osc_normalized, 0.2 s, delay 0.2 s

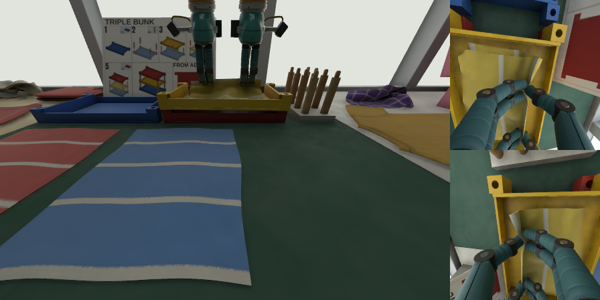R 657 -59 85, 20 0 -98, -98 -1 -20, 0, tips 0 -9 145, 12 6 144, -12 6 144. L 661 51 86, 20 0 -98, 98 0 20, 0, tips 0 8 145, 12 -5 144, -12 -6 144. Base. Head 0 32. Camera 187 0 145, 85 0 -53, 0 -100 0

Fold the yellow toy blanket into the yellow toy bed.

[0.045, -0.004, -0.042, 0.000, 0.000, 0.000, 1.00, 0.000, 0.000, 0.000, 0.000, 0.000, 0.000, 0.000, 0.000, 0.000, 0.049, -0.005, -0.053, 0.000, 0.000, 0.000, 1.00, 0.000, 0.000, 0.000, 0.000, 0.000, 0.000, 0.000, 0.000, 0.000, 0.000, 0.000, 0.000, 0.000, 0.000]
